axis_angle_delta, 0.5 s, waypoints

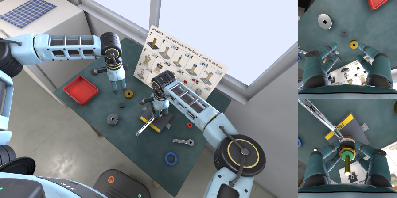R 510 -26 95, 0 0 -100, 75 67 0, 32, tips 20 -24 130, 19 24 130, -19 26 131, -19 -25 131. L 505 174 171, -1 0 -100, 74 68 -1, 49, tips 18 33 131, 19 -32 131, -19 -32 131, -19 32 131. Base. Camera 193 -96 757, 46 17 -87, 43 -90 5

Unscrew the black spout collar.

right position: 0.0 -0.1 0.1; rotation: -0.03 0.04 1.00 3.6; gripper: 1.9; thumb: 0.0 0.2 -0.1; index: 0.0 -0.2 -0.1; middle: 0.0 -0.4 -0.1; ring: 0.0 0.3 -0.1
left position: 0.0 0.0 0.0; gripper: 4.9; thumb: 0.0 0.0 0.0; index: 0.0 0.0 0.0; middle: 0.0 -0.1 0.0; ring: 0.0 0.1 0.0
base: 0.0 0.0 0.0
